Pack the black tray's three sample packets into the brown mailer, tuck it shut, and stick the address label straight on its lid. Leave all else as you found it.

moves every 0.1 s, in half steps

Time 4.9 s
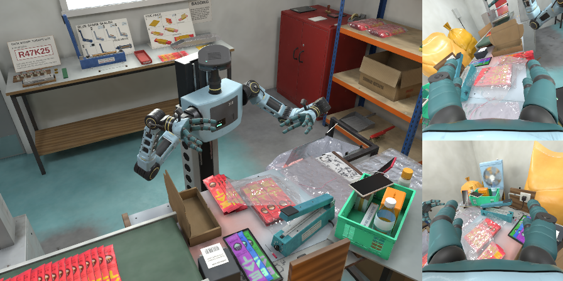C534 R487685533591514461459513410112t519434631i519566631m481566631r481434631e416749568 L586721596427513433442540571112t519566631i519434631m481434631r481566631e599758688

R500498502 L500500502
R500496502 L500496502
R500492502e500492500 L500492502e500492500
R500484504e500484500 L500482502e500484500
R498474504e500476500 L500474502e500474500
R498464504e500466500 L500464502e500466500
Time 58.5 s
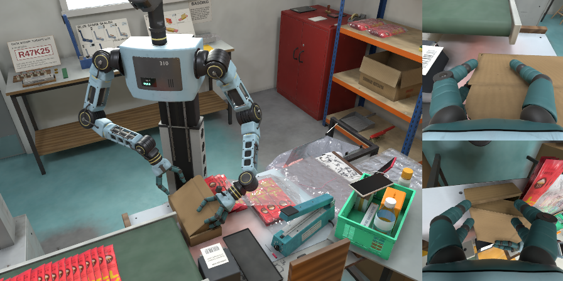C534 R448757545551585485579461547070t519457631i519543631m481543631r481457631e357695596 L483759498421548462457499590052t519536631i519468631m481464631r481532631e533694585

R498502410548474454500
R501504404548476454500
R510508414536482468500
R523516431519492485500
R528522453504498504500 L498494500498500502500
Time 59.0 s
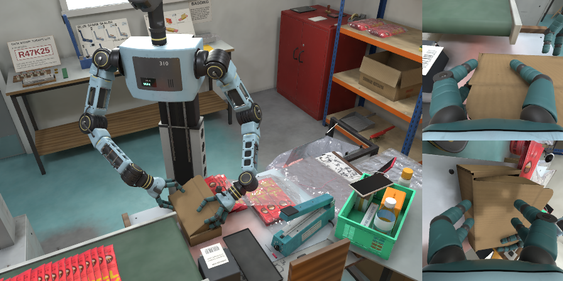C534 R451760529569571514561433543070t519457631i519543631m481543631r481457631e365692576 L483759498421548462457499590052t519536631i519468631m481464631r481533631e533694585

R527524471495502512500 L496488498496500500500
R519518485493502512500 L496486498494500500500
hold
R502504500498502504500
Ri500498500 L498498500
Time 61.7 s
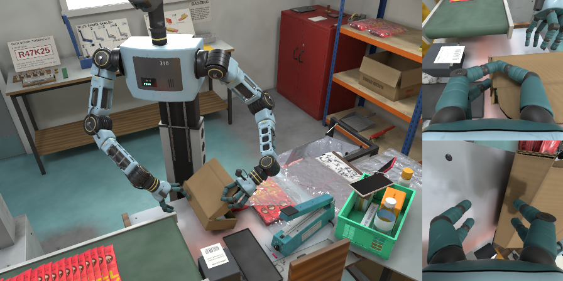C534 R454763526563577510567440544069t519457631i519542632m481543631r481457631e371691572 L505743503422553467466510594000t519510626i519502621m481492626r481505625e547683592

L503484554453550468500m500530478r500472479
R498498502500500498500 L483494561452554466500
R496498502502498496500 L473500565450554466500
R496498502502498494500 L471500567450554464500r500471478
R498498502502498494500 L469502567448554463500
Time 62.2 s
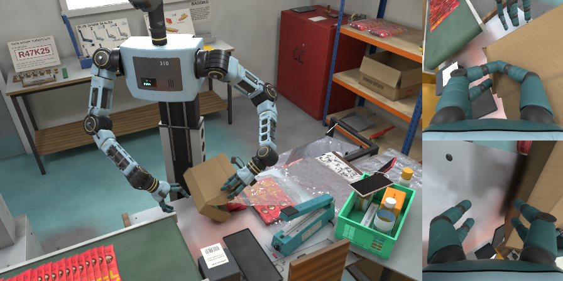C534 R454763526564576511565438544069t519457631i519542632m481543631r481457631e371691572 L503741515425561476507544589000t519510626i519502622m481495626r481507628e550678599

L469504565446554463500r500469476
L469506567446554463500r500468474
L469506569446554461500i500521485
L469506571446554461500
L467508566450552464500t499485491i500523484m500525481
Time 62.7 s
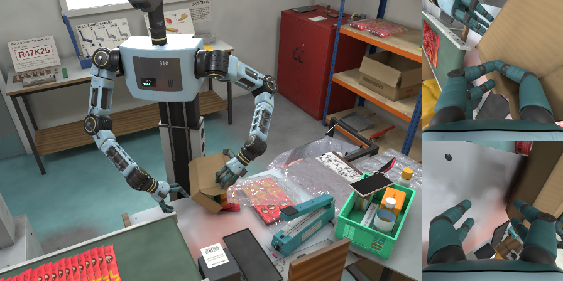C534 R453763526566575512564437543069t519457631i519542632m481543631r481457631e372691572 L497741528433571478549564559000t520506625i519497623m481498624r481511629e551672608

L465514562455546468500
L467522553463536474500t499489493i500527482m500523483r500464472
L472526541471526479500
L483528527477516485500
Li500531480m500524482r500463471
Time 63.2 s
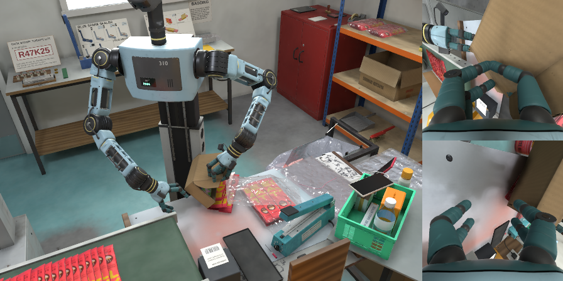C534 R453763526566574512564437543069t519457631i519542632m481543631r481457631e372691572 L491740536438576480567565535000t519500624i519492625m481497624r481512630e552668612

hold
hold
hold
hold
hold
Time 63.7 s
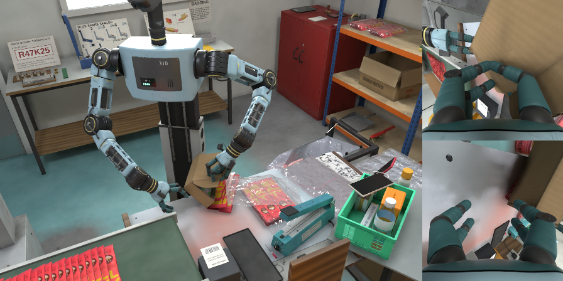C534 R453763526566574512564437543069t519457631i519542632m481543631r481457631e372691572 L490740536438576481568565535000t519500624i519492624m481497624r481512630e552668612

hold
hold
hold
R504498502 L506528508
hold
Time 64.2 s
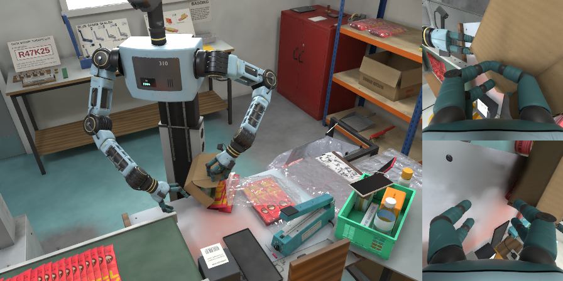C534 R453763526566574512564437543069t519457631i519542632m481543631r481457631e372691572 L490740537437576481568565535000t519501624i519492624m481497624r481512630e552668612

hold
hold
R502498500
hold
hold
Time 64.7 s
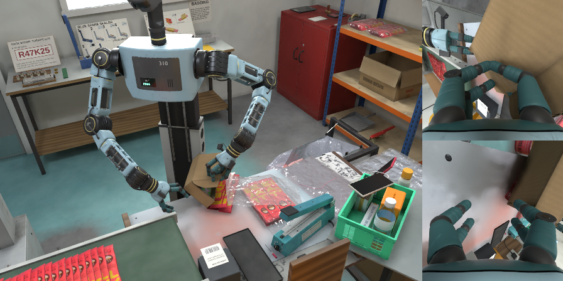C534 R453763526566574512564437543069t519457631i519542632m481543631r481457631e372691572 L490740537437575480567565535000t519501624i519492624m481497624r481512630e552668612

hold
hold
hold
hold
hold
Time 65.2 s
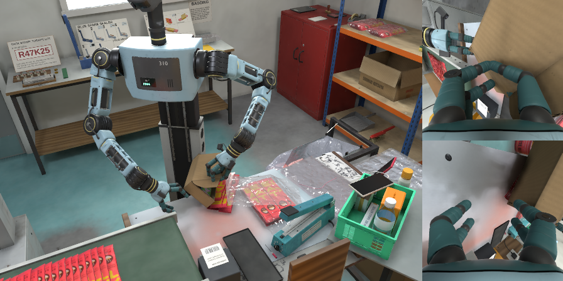C534 R453762526566574512564437543069t519457631i519542632m481543631r481457631e372691572 L490740537437575480567565535000t519501624i519492624m481497624r481512630e552668612

hold
hold
hold
hold
L506526506
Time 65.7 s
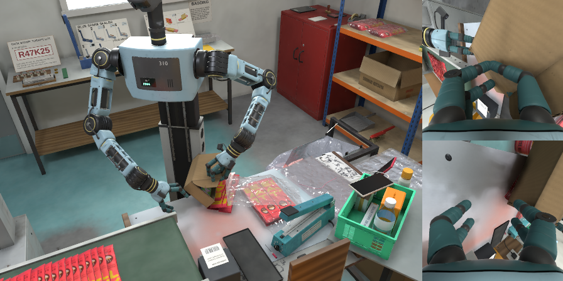C534 R453762526566574512564437543069t519457631i519542632m481543631r481457631e372691572 L490740537437575480567565535000t519501624i519492624m481497624r481512630e552668612

hold
hold
hold
hold
hold
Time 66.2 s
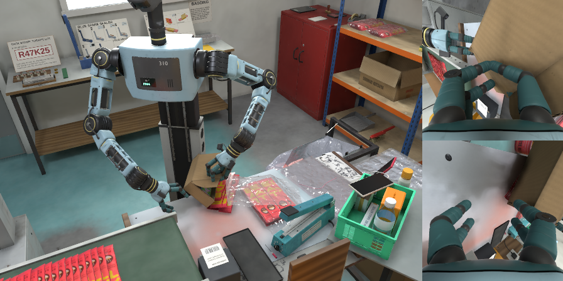C534 R453762526566574512564437543069t519457631i519542632m481543631r481457631e372691572 L490740537437575480567565535000t519501624i519492624m481497624r481512630e552668612

hold
hold
hold
hold
hold
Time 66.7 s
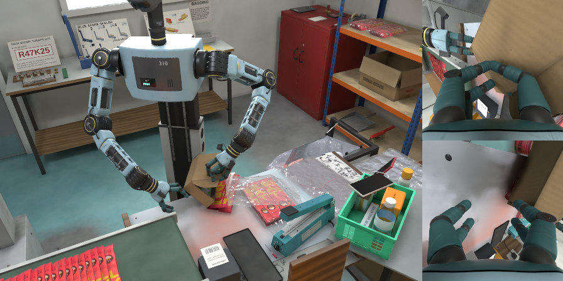C534 R453762526566574512564437543069t519457631i519542632m481543631r481457631e372691572 L490740537437575480567566535000t519501624i519492624m481497624r481512630e551668612

hold
R473496489 L506522504486504489500
R443492479 L506518502488504491500
R423486478 L506514502490504492500
R419480486 L504510502490504494500
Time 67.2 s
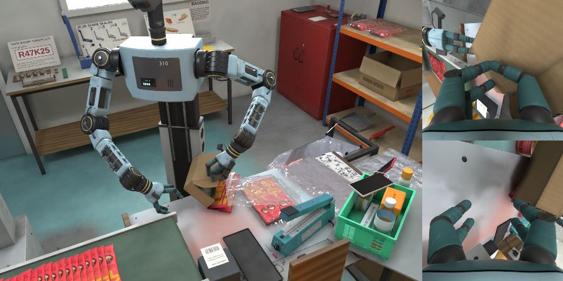C534 R446761523566575512564437543069t519457631i519542632m481543631r481457631e368690572 L490740537436575481566566536000t519501624i519492624m481498624r481512630e552668612

R424474498 L504506500492504494500
R432470509 L504504500492502494500
R445472513 L504504496492502494500
R459478514 L504506492
R475486511 L505506486
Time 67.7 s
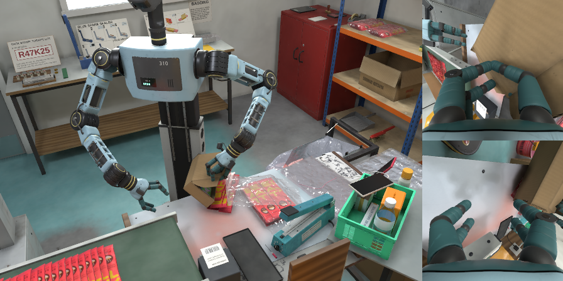C534 R432756524565575512564437544069t519457631i519542632m481543631r481457631e356688576 L489740537436575482566565538000t519503625i519494623m481499624r481512630e552669611

L505504482
L503504476
L503502470
L502502466t499488491i500527482m500520484
L502500466
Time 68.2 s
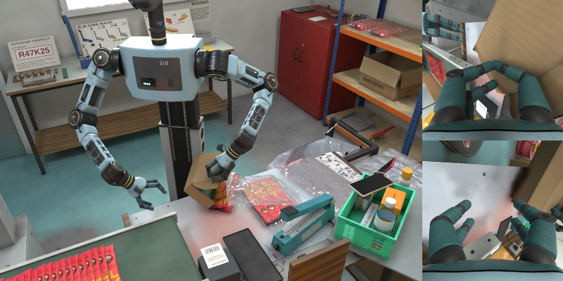C534 R431755525565575512564437544069t519457631i519542632m481543631r481457631e355688577 L489739533436575484566564538000t519505626i519496623m481502622r481514630e553670607

L500500468
L499500470
L501502474
L501502478
hold
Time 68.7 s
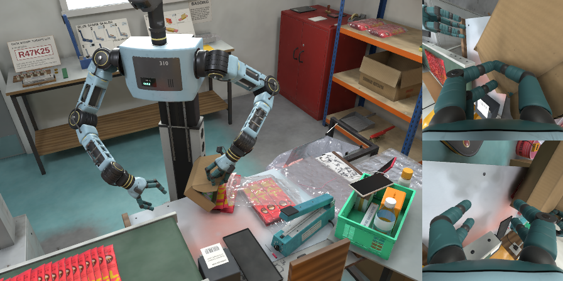C534 R431755524565575512564437544069t519457631i519542632m481543631r481457631e355688577 L489739529437576484567563538000t519505626i519497623m481502622r481514630e553672603

hold
hold
L500504494
hold
hold
hold
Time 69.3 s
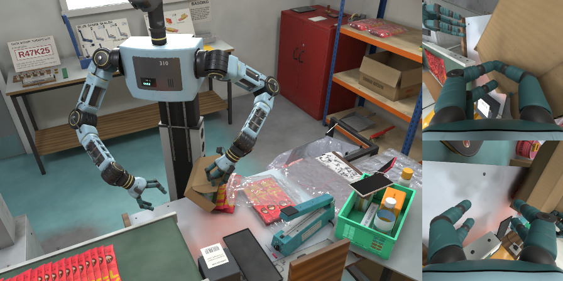C534 R431755524566575512564437544069t519457631i519542632m481543631r481457631e355688577 L489738528437576484567563538000t519505626i519497623m481502622r481514630e553672603

hold
R500502500
hold
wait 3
R500500500 L499502488492502498500
L497500482494500498500
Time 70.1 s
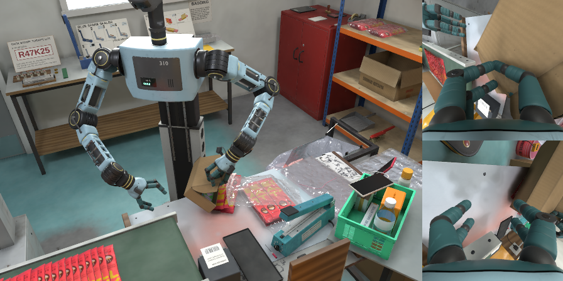C534 R431755524566575512564437544069t519457631i519542632m481543631r481457631e355688577 L489738527437576484567563538000t519505626i519497623m481502622r481514630e553673602

L493498478498500498500
L493498476498500500500
L489498473498496498500t500486490i500524484m500518486
L487500473498494496500
L483500471498490494500
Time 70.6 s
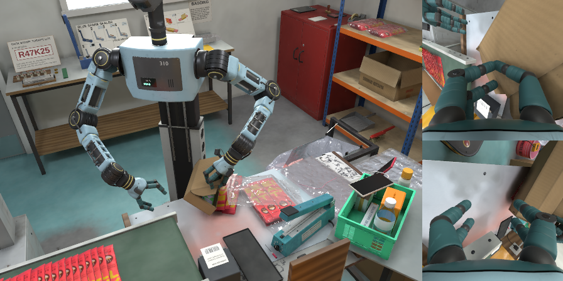C534 R431755524565575512564437543069t519457631i519542632m481543631r481457631e355688577 L487738523439578486567561542000t518507627i519498623m481502622r481514630e553675597

L483500469498488494500
L483500469498486494500
L483502473498486492500
L483502475498484492500
L483502475498482492500
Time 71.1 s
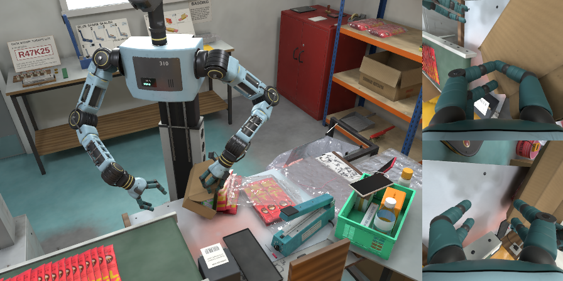C534 R431755524565575512564437543069t519457631i519542632m481543631r481457631e355688577 L484738516445582483567555550000t519507627i519499622m481503622r481514630e551679591

L487500479498484492500
L489500483498486494500
hold
hold
hold
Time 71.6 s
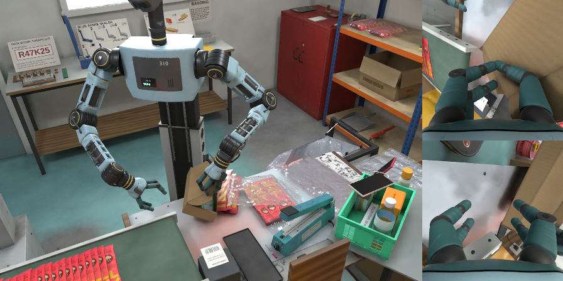C534 R431755524565575512564437543069t519457631i519542632m481543631r481457631e355688577 L483738513450585481565551557000t519508627i519499622m481502622r481513630e549682589

hold
hold
L496500490500492500500
L493500480502484500500
L489500471504478498500
L490500467506476498500
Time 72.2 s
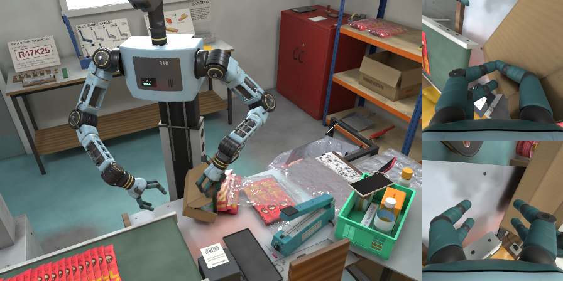C534 R431755524565575512564437543069t519457631i519542632m481543631r481457631e355688577 L482739510452585479561549562000t519508627i519500622m481502622r481513630e547684587

L492502468506476494500
L492504468506478490500t500483489
L494504468505478488500
L494506468505478486500
L494508468507478486500t500485491i500519487m500516488r500465475
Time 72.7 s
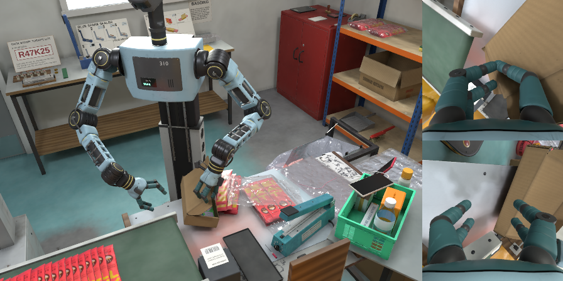C534 R431755524565575512564437543069t519457631i519542632m481543631r481457631e355688577 L481740503461589477553542574000t519509627i519500622m481502622r481512630e541689581

L494508466507480486500t500490494i500513493m500510494r500472482
L494510464507480484500t500491495i500511494m500509495r500474483
L494510462507484482500
L492512462507486480500t500489494i500514492m500512493r500472482
L494514460509488480500t500486492i500517489m500515490r500468478
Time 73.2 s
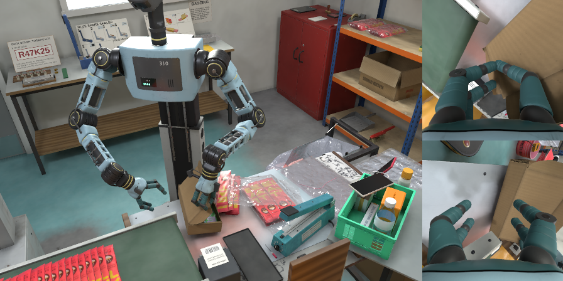C534 R431755524565575512564437543069t519457631i519542632m481543631r481457631e355688577 L480742495475595479546531583000t519509627i519500623m481500623r481512629e534693572

L494514458509488480500t500487492r500469479
L496514460509488480500t500486492r500469478
L496512466507490482500t500483490i500520485m500519486r500465474
L495508474505494486500t500482489i500521484m500520485r500464472
L497504484
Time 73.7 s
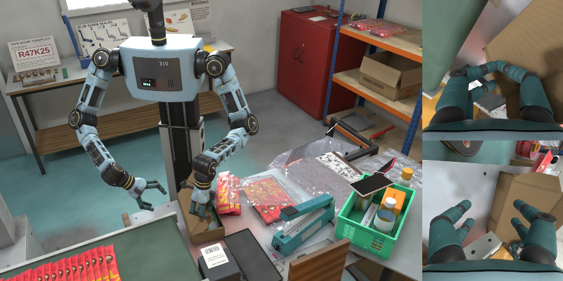C534 R431755524565575512564437543069t519457631i519542632m481543631r481457631e355688577 L479746487489598484543519588000t519509627i519501622m481501622r481511629e526694561

L498500494500498496500
Lt500487492i500515490m500515490r500470479
Lt500490495i500510494m500510494r500475484
hold
hold
L496500508498498500500t500486492i500516489m500516490r500469478
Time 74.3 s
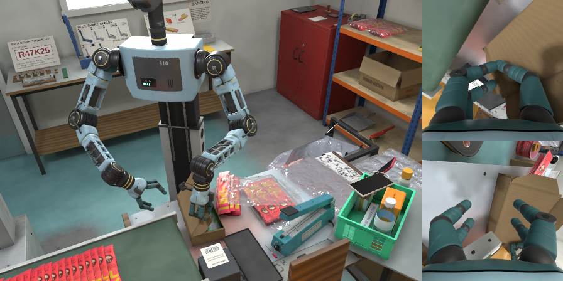C534 R431755524565575512564437543069t519457631i519542632m481543631r481457631e355688577 L479746486491598484543518589000t519510627i519500623m481500623r481512629e524694560

L489500514t500483490i500520486m500519486r500465474
L485502519500496502500i500519487m500518487r500466475
L485504519t500489494i500512493m500512493r500473483
L491508512502496504500t500490494i500510494m500510494r500475484
L496510504502496504500
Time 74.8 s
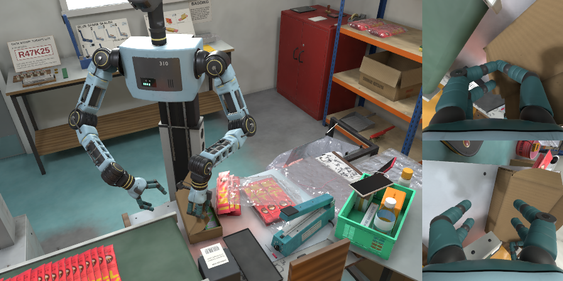C534 R431755524565575512564437543069t519457631i519542632m481543631r481457631e355688577 L477747489490598485540518590000t519510627i519501623m481499623r481511629e524694561

L500510500504498504500t500489495
L500510500
L500506500502500502500
hold
hold
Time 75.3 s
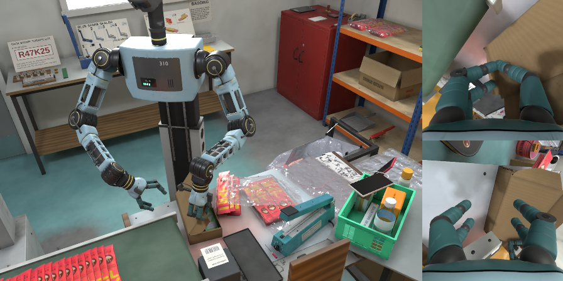C534 R431755524565575512564437544069t519457631i519542632m481543631r481457631e355688577 L477749489488598487539517590000t519510627i519501623m481499623r481511629e523695561

hold
hold
L504500500500492502500t499491496i500508496m500508496r500478487
L508500498502484502500t499500500i500495503m500496503r500491495
L508498500504472504500t500511503i500480508m500481508r500508501
L506494502504462504500t500514503i500475508m500477508r500514502
